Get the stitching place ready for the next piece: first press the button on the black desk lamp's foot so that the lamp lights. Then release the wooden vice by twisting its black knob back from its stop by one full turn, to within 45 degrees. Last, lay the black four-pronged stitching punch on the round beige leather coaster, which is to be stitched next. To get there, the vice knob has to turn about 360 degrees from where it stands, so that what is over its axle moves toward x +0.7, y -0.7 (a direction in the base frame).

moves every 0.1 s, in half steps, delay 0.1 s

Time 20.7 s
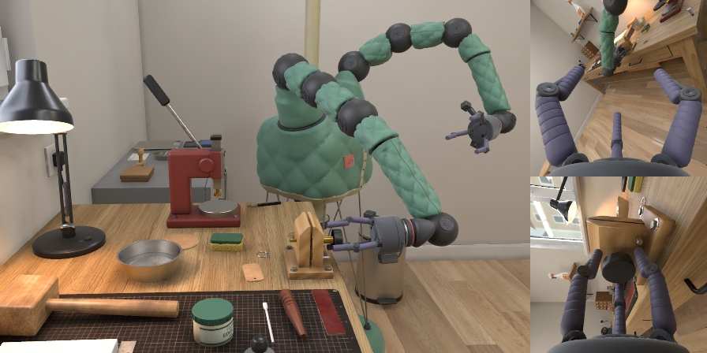C516 R538609496401506488497579562069e559550559 L650573607424507436439525575102e664497686

hold
hold
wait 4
R497494506
R497492506
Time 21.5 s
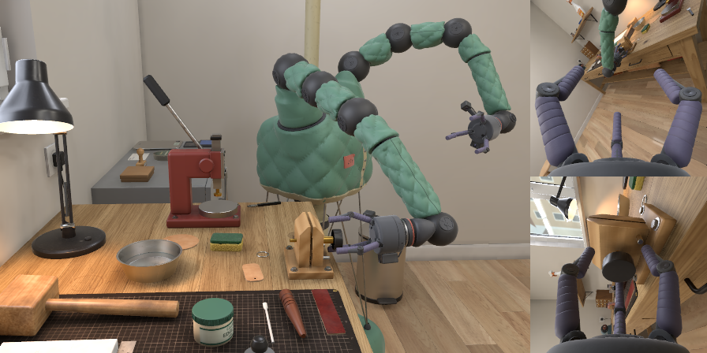C516 R538609495401505487496579562075e559550559 L650573607424507436439525575102e664497686

hold
hold
hold
R500496504
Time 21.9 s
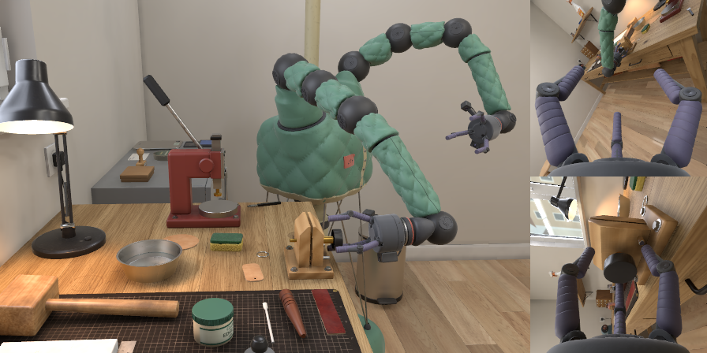C516 R538608496401505487496579562075e559549559 L650573607424507436439525575102e664497686

R507494505
R517492506
R537484513
R553476525500500500494
R561466544497500499500
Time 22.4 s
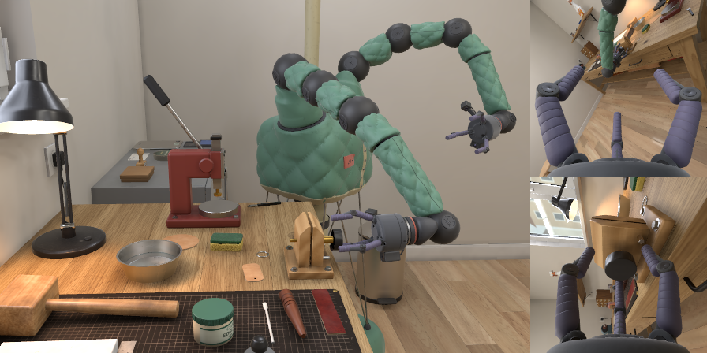C516 R542607497401505487496578562075e561549560 L650573607424507436439525575102e664497686

R554456564495502498483
R536454581480504493500
R512456592462510485493
R491464599442514478500
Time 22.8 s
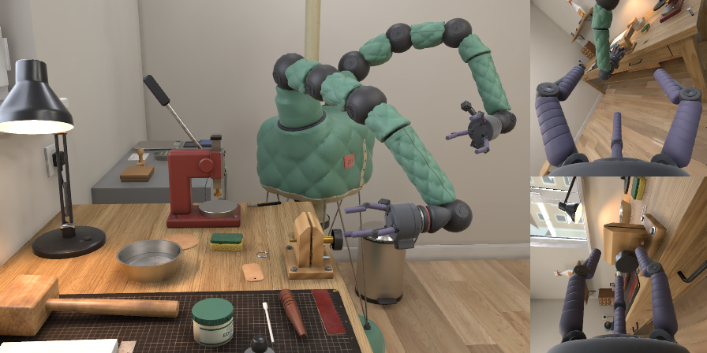C516 R550602506401506487498582558056e565536560 L650573607423507436439525575102e664497686

R478472600425518473495
R469480600414522470500
R463484598408524471497
R460488600406526472500
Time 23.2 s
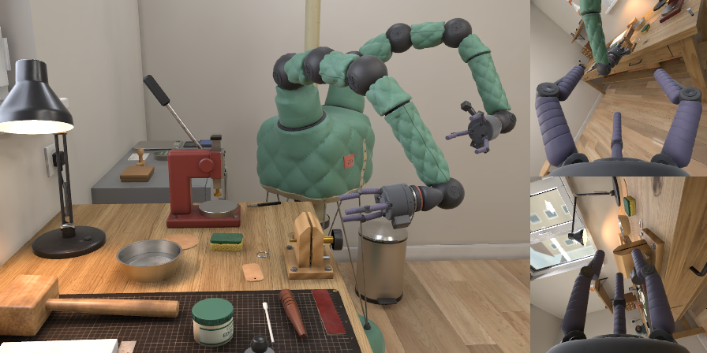C516 R547598520402516490513596523044e562518559 L650573607423507436439525575102e664497686

R458490601406526472500
R458492601406526472500
R457492600406528472496e477422508
R460494600406530472500
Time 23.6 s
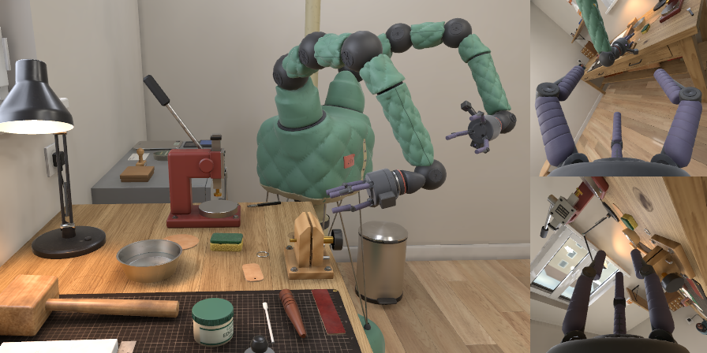C516 R541597535404526492527592472041e558505561 L650573607423507436439525575102e664497686

R459494599407532474500
R460496600409534473500
R460496600410534475500
R462496599410536475500
